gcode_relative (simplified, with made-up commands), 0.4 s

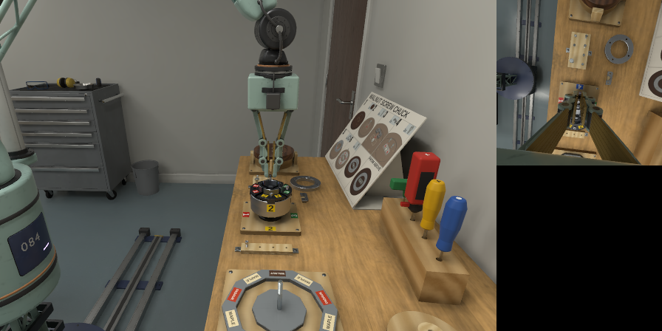R 755 121 115, 0 0 -100, 100 0 0, 6. Camera 730 -645 432, -4 93 -38, 100 5 0

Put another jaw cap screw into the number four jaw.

G91 G1 X0.0 Y0.1 Z-8.9 A0.0 B0.0 C0.0 S0.0
